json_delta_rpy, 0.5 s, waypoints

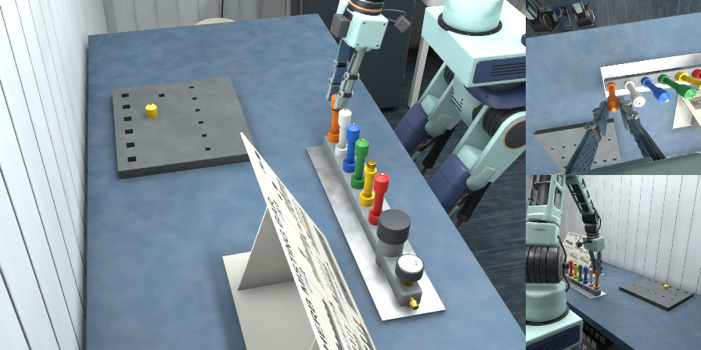R 429 248 149, 22 3 -98, -13 99 1, 24. Base. Camera 794 1314 834, -15 -77 -62, -98 20 -1

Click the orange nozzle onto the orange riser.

{"arm": {"position": {"x": -0.7, "y": 0.1, "z": -16.0}, "rotation": {"roll": -0.2, "pitch": 0.4, "yaw": 0.0}, "grip": 0.00}, "base": {"forward": 0.0, "left": 0.2, "turn_left": 0.0}}
